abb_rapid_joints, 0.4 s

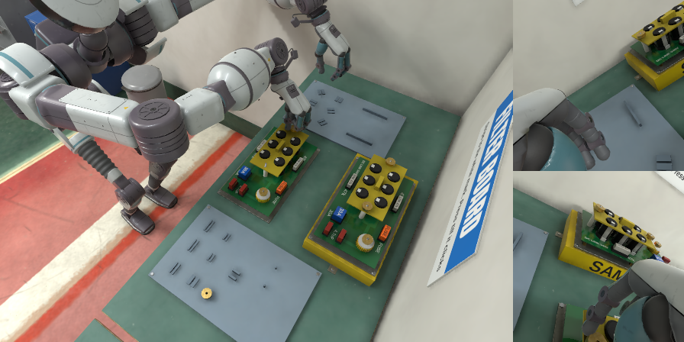R joints 136 -3 -96 89 64 -99 110, 722 260 895, 3 -2 -100, 94 -35 4, 0, tips 5 46 153, 38 73 155, 9 55 88. L joints 148 81 -99 108 79 -67 30, 726 486 975, 1 -1 -100, -100 0 -1, 29, tips 22 -33 153, 34 -82 155, 9 -83 154. Torso joints 271. Base. Camera 1031 -477 1721, -31 50 -81, 84 54 2
T_ROB_R: MoveAbsJ [136.4,-2.5,-96.0,89.4,63.6,-98.7,110.2], vmax, fine, tool0;
T_ROB_R: g_MoveTo 0.0;
T_ROB_R: Set_thumb [5.3,46.0,152.8];
T_ROB_R: Set_index [38.3,73.1,154.6];
T_ROB_R: Set_middle [8.6,54.9,88.5];
T_ROB_L: MoveAbsJ [147.7,80.8,-98.8,108.1,79.2,-66.9,29.9], vmax, fine, tool0;
T_ROB_L: g_MoveTo 28.9;
T_ROB_L: Set_thumb [21.8,-33.1,152.8];
T_ROB_L: Set_index [33.9,-82.2,154.8];
T_ROB_L: Set_middle [9.4,-82.7,154.2];
Set_torso [270.6];
Set_base [0.0,0.0,0.0];

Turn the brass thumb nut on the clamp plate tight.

T_ROB_R: MoveAbsJ [136.4,-2.5,-96.0,89.3,63.6,-98.6,110.1], vmax, fine, tool0;
T_ROB_R: Set_thumb [21.5,54.8,149.8];
T_ROB_R: Set_index [30.4,64.0,150.0];
T_ROB_R: Set_middle [8.6,54.8,88.1];
T_ROB_L: g_MoveTo 29.3;
T_ROB_L: Set_thumb [21.9,-33.2,153.2];
T_ROB_L: Set_index [33.9,-82.3,154.8];
T_ROB_L: Set_middle [9.3,-82.3,154.2];
Set_base [0.0,0.1,0.0];
